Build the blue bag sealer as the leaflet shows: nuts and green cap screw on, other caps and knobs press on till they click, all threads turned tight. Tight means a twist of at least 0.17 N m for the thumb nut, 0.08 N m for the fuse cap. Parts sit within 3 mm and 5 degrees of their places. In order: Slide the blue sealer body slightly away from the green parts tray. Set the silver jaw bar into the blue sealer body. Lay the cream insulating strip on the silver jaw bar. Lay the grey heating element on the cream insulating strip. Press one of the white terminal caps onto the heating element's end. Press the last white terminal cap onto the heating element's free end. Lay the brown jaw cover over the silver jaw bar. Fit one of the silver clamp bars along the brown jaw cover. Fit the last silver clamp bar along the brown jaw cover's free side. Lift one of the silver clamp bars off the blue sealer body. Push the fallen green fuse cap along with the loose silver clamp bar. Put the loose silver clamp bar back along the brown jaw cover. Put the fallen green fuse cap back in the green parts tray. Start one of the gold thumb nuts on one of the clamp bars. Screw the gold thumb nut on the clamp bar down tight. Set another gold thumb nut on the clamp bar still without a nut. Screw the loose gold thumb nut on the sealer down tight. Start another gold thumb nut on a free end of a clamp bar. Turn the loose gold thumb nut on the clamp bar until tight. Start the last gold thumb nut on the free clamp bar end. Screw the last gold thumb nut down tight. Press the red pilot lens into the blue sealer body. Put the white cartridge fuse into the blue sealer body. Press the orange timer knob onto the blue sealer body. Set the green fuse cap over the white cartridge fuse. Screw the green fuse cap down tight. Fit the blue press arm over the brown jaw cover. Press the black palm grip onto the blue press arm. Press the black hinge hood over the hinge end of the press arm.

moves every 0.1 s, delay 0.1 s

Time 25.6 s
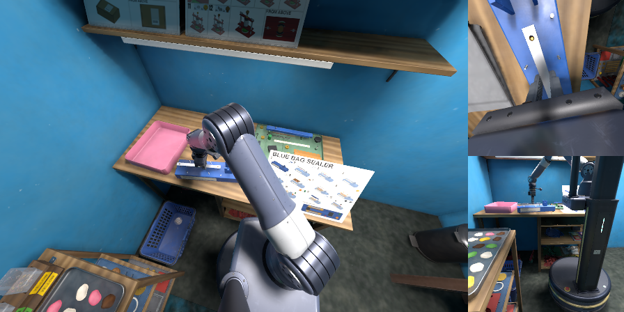C556 R461686358500600500492500400017e497565313 E514556

R501511500
R501509500
R501504499
hold
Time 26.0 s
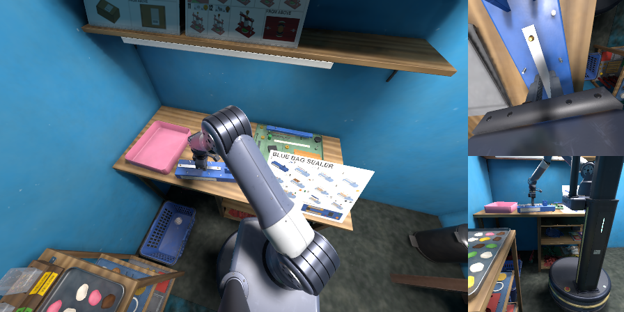C556 R462690358500600500491500400017e496567315 E514556

R501499499
hold
R501499499500500500510
hold
hold
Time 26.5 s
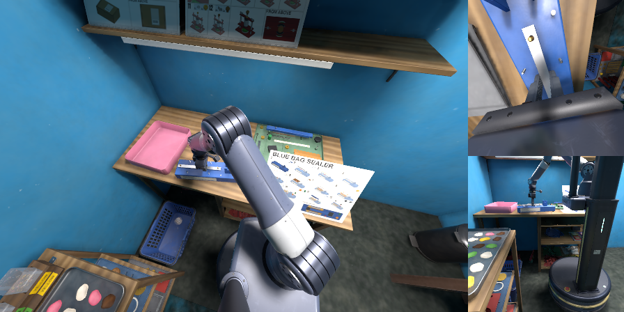C556 R462690358500600500491500400026e496567315 E514556

hold
R501497500
R503485500500501500500
R508473502500505500500
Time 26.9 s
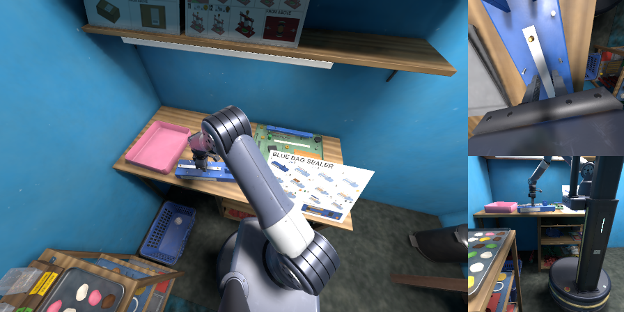C556 R462688358500600500491500400027e497566314 E514556

R525474510500519500500
R543483518500533499500
R557493524500542499500
R563501527500545500500
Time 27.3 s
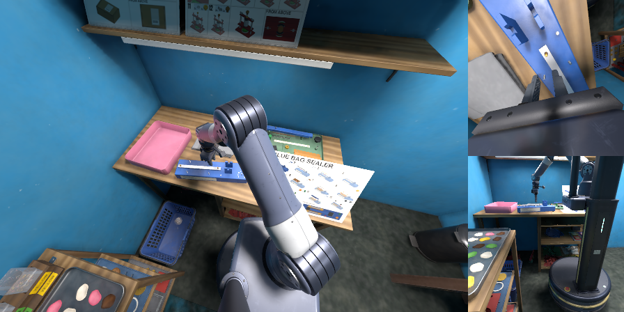C556 R478680365501600500450500413027e507559316 E514556

R566504528499547500500
R566505527499547500500
R566504527500547499500
R566504527500547499500
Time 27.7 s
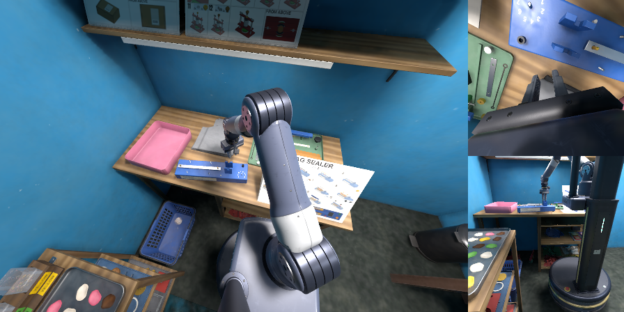C556 R506682377500600498406500466027e522561324 E514556

R566504528500547500500
R566504527499547500500
R565504527499547500500
R565504527500547500500
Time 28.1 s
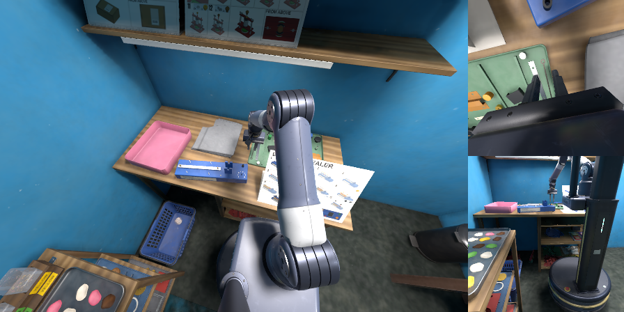C556 R534685389499600497407500536027e539566331 E514556

R565504527500547500500
R565504527500547500500
R563504526500545500500
R560503525500544500500
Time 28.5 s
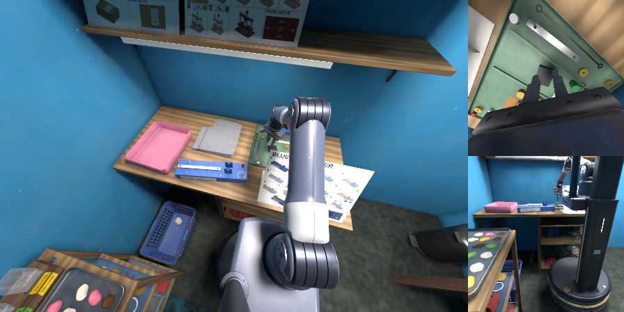C556 R562687401497600498452500588027e555577335 E514556

R555503522501540500500
R548504520501535500500
R539504516500528500500
R531505513500523500500
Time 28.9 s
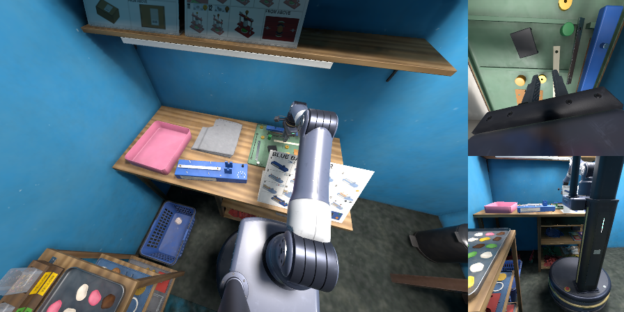C556 R583689410496600500503501600027e566590338 E514556

R521507508501515500500
R512508504501508500500
R506504502501504500500
hold
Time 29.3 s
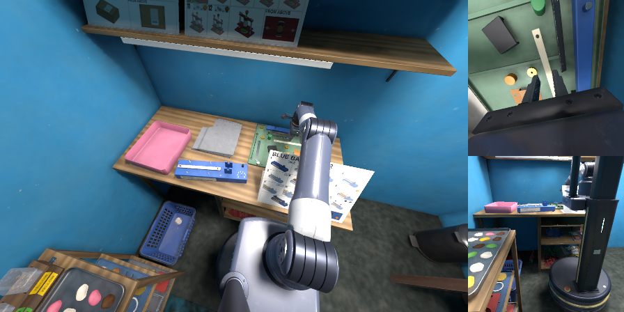C556 R589692413496600501519500598027e570597339 E514556

hold
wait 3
R499500499
hold
R499499499
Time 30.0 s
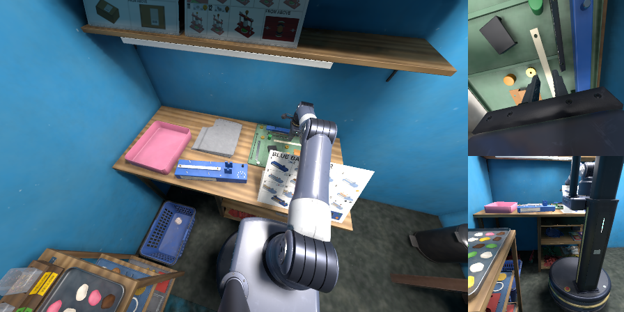C556 R589692413496600501519500598027e569597339 E514556

hold
hold
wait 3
R500509499500500500495
R501519500
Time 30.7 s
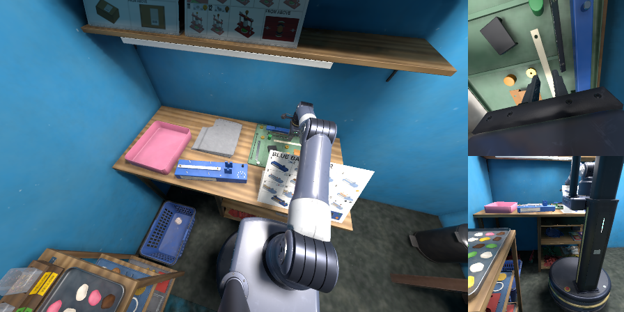C556 R589693413496600501519500598025e569598339 E514556

R501523500
R500520499
R499516499
R500510499
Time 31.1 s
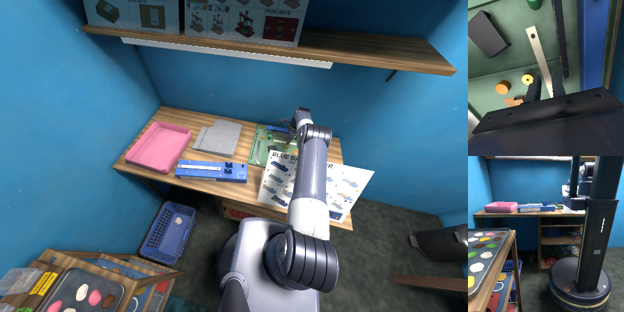C556 R589702413496600501519500598022e570606340 E514556

R500505499
hold
hold
hold
R500499499500500500478
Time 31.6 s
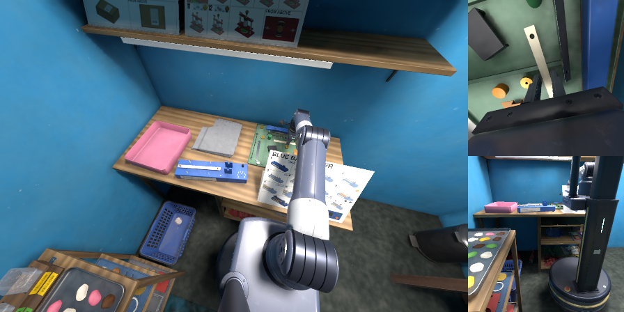C556 R589704413496600501519500598022e570607340 E514556

hold
hold
hold
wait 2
R493490497
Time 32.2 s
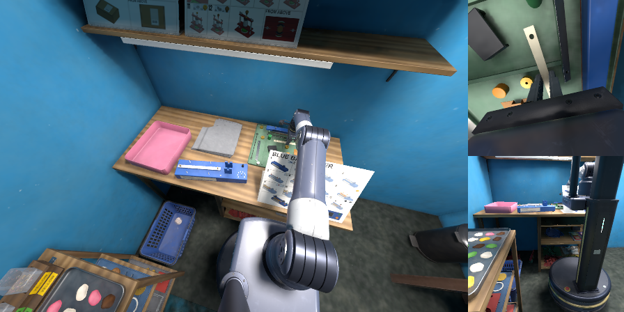C556 R589704413496600501519500598015e570607340 E514556

R483482493
R468481487500499499500
R455486482
R445486479499498500500
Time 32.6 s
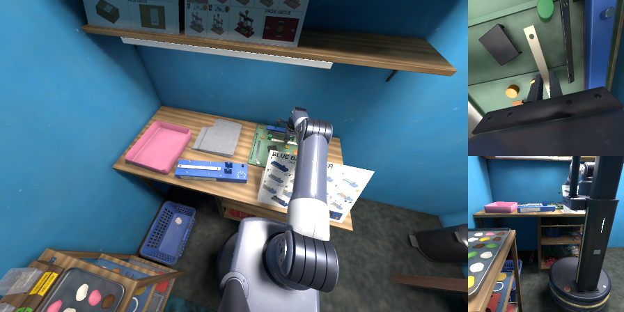C556 R579698409497600501518500598015e563591339 E514556

R441486477
R439486476500499500500
R438486475500499500500
R438486475500499500500
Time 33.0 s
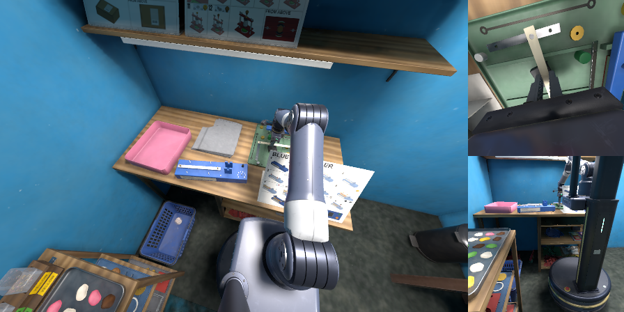C556 R553692400497600501517500599015e548576335 E514556

R438486476499499500500
R439485476499498500500
R439485476
R440486475500499500500
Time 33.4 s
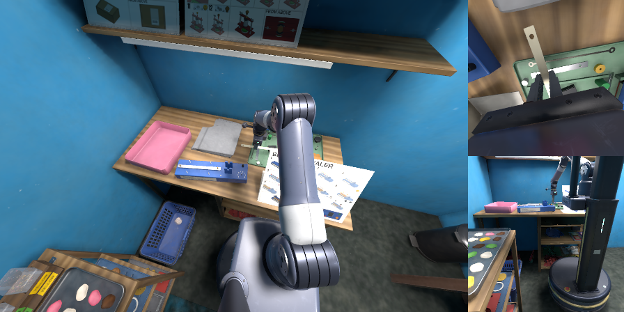C556 R527686390498600500514500599015e533566330 E514556

R439486475500499500500
R439486476500498500500
R439486476
R440486476500499500500
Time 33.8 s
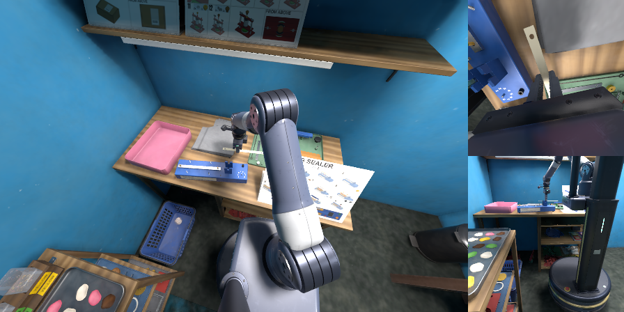C556 R503681381499600500513500599015e522562324 E514556

R440485475500499500500
R439485475499498500500
R440486476
R442487476500499500500
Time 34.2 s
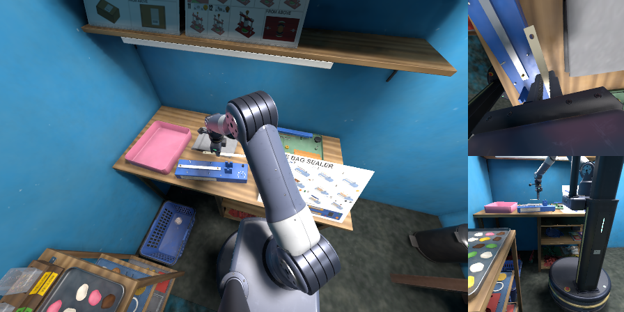C556 R473674370500600500510500599015e505560315 E514556

R445490478500499500500
R452499480500499500500
R461510484500499500500
R475519489
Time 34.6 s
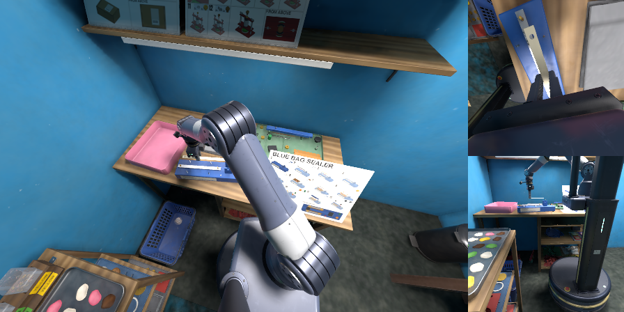C556 R451672362501600500509500600015e494564310 E514556

R487524494
R496521498
R499516499
hold
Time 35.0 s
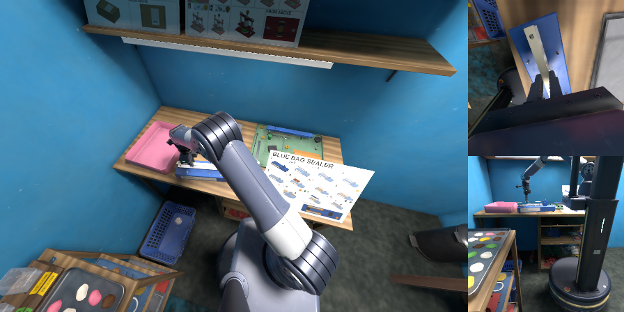C556 R446682360501600500509500600015e490570311 E514556

R501502499
hold
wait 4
R502499500
hold
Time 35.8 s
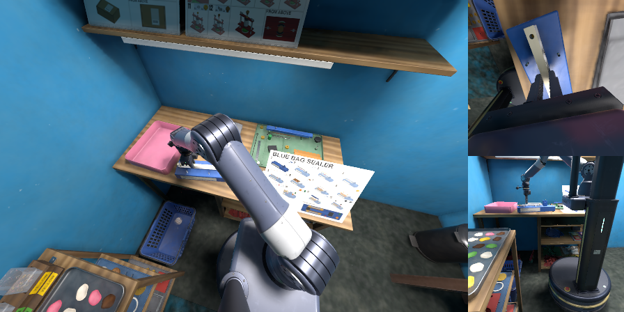C556 R446683360500600500509500600015e490570312 E514556

hold
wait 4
R500500499
R499502500
R499503500
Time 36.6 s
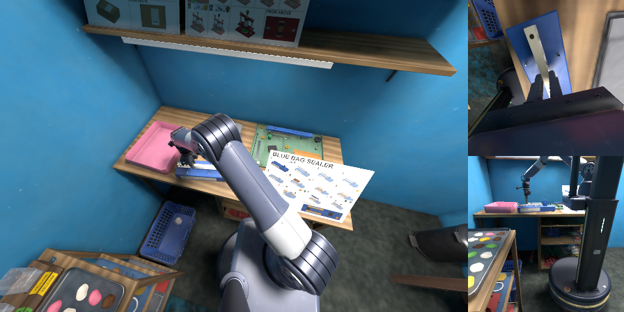C556 R446684360500600500509500600015e490571312 E514556

R500503499
R501503499
R501504499
hold
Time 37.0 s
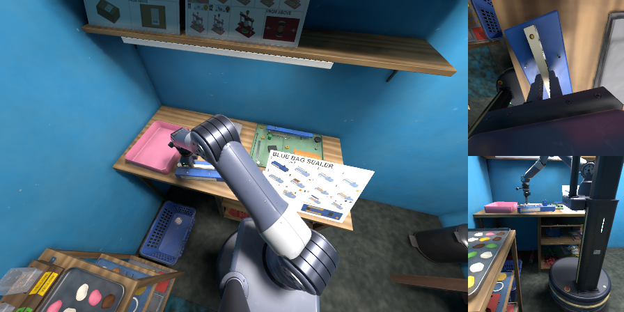C556 R445686360500600500509500600015e489572312 E514556

hold
hold
R501504499
R501507499
R501505500
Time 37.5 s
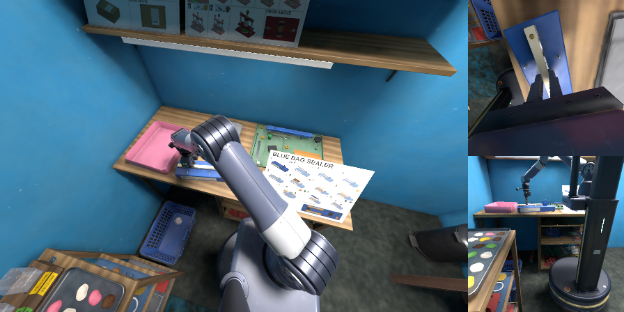C556 R446687360500600500509500600015e489573313 E514556

hold
hold
hold
R500499499500500500510
hold
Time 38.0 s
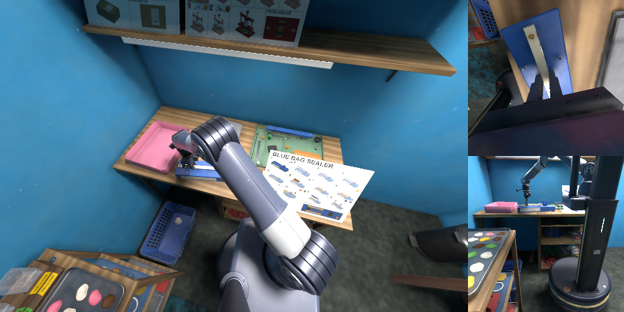C556 R446688360500600500509500600015e489573313 E514556

hold
hold
R503493500500499500500
R506481502500497500500
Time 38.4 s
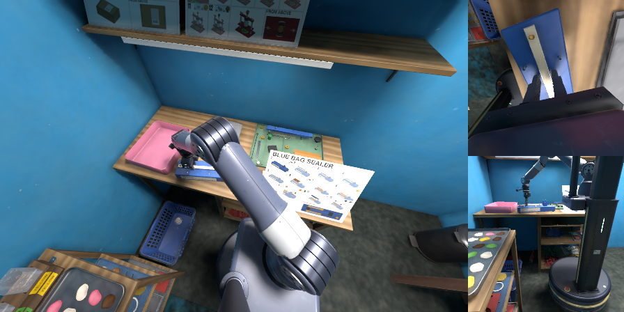C556 R445688360501600500508500600025e489573313 E514556

R517479508500492500500
R534488516500485500500
R548499523500480500500
R554503527500476500500
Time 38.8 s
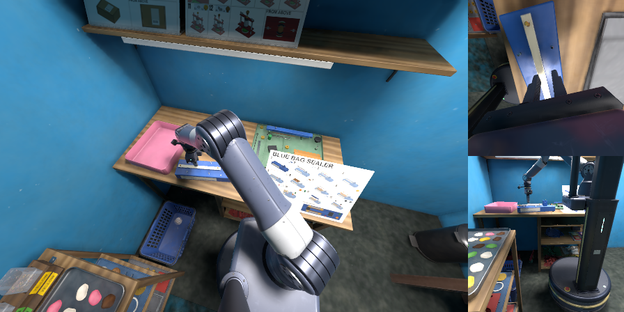C556 R456682365500600500492500600025e497567315 E514556

R558505529500474499500
R559506528500475499500
R559506528501475500500
R559506528501474500500
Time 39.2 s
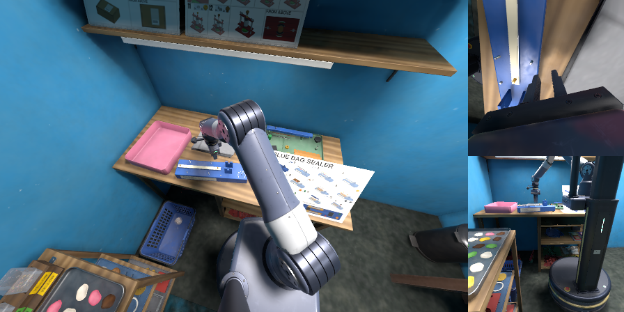C556 R480684377500600500456501590025e510567323 E514556

R559506529500473499500
R558505529500474499500
R557505528500475500500
R555505526501476500500
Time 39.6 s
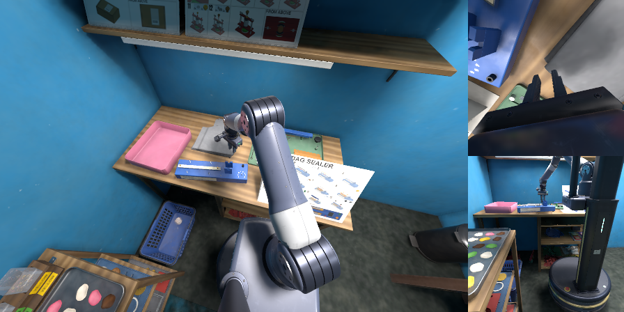C556 R505687390500600500426500567025e524571331 E514556

R550504524501478500500
R544504521500480499500
R537504517500483499500
R530505514501487500500
